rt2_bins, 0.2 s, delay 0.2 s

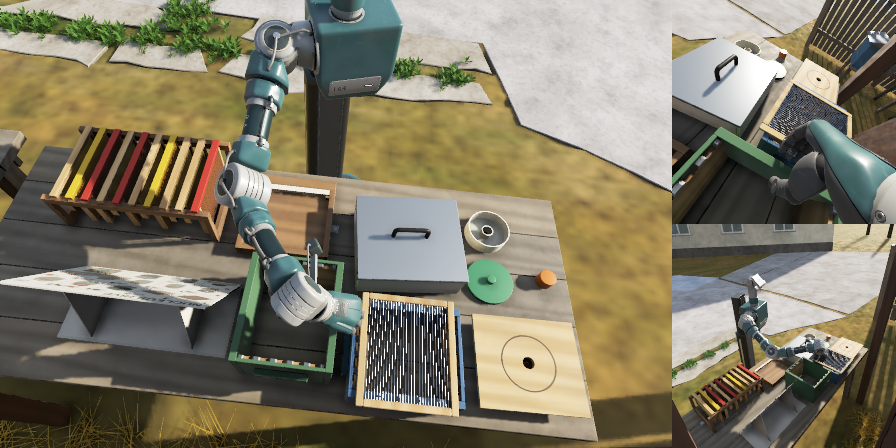R 622 -139 179, -25 -10 -96, 28 95 -17, 36, tips 15 21 124, 21 72 125, 4 72 125, -13 73 122, -28 75 109. Base. Camera 890 -244 1052, -47 15 -87, 22 97 5

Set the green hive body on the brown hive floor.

0 125 120 119 128 128 128 158 128 128 128 128 128 128 128 128 128 128 128 128 128 128 128 128 128 128
